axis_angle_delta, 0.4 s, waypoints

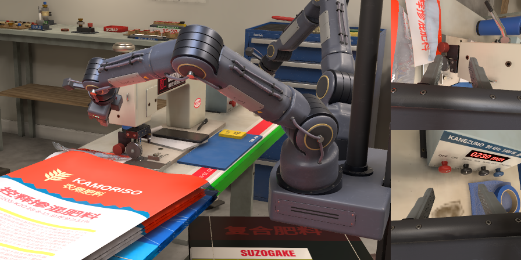R 468 -627 105, 58 -39 -72, 0 -88 47, 72. L 614 171 168, 34 -71 -62, -1 -66 75, 44. Base. Camera -224 1556 586, 37 -89 -28, -92 -39 2

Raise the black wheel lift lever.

right position: -4.4 10.8 3.2; rotation: 0.75 0.66 0.01 0.8; gripper: 8.5
left position: 10.0 -6.6 1.5; rotation: -0.99 0.11 -0.05 14.6
base: 0.0 0.0 0.0
